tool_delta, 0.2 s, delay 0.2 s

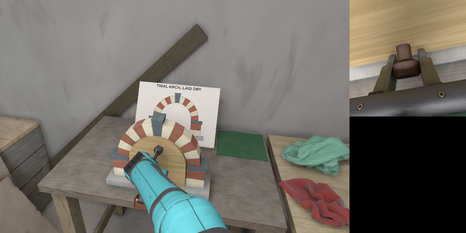R -58 630 669, 13 76 64, 98 0 -19, 32. Base. Camera 696, 1 48 88, 100 -2 0

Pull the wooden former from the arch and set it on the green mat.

R488500489500500500468 B500500500
